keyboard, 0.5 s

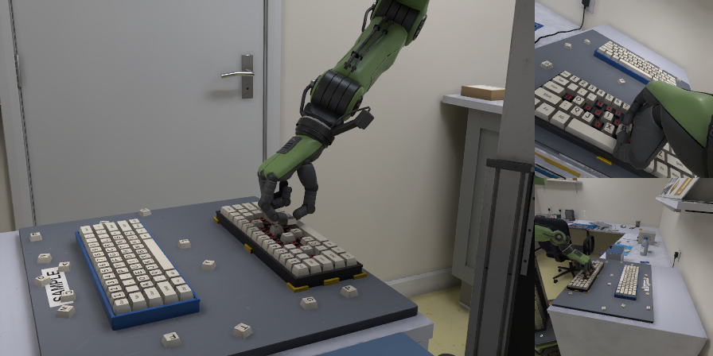R 36 318 858, 5 99 -13, -90 -1 -43, 4, tips 18 32 107, 18 58 109, 7 44 69, -10 42 61. Base. Camera 364, 0 28 96, 100 -1 0

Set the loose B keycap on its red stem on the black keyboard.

> d1 f7 s1 x4
